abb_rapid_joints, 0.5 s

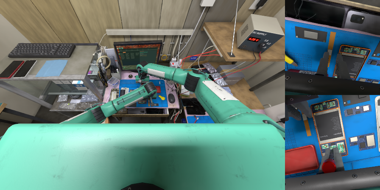R joints 63 7 -90 59 -99 82 53, 597 1 56, -25 2 -97, 3 100 1, 6. L joints 32 6 -64 87 25 -94 63, 493 -51 35, 12 1 -99, 0 100 1, 18. Torso joints 741. Base. Head 0 60. Camera 122 -1 765, 49 0 -87, 0 -100 0
T_ROB_R: MoveAbsJ [63.0,7.1,-89.6,58.5,-99.4,81.7,53.3], vmax, fine, tool0;
T_ROB_R: g_MoveTo 6.2;
T_ROB_L: MoveAbsJ [32.4,6.1,-64.5,87.4,25.1,-93.7,63.1], vmax, fine, tool0;
T_ROB_L: g_MoveTo 17.9;
Set_torso [741.5];
Set_base [0.0,0.0,0.0];
Set_head [-0.1,60.1];

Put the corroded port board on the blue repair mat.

T_ROB_R: MoveAbsJ [62.9,7.0,-89.7,58.4,-99.5,81.6,53.2], vmax, fine, tool0;
T_ROB_R: g_MoveTo 0.0;
T_ROB_L: MoveAbsJ [28.8,15.3,-66.8,100.0,15.2,-90.2,66.7], vmax, fine, tool0;
T_ROB_L: g_MoveTo 0.0;
Set_base [0.0,-0.1,0.0];
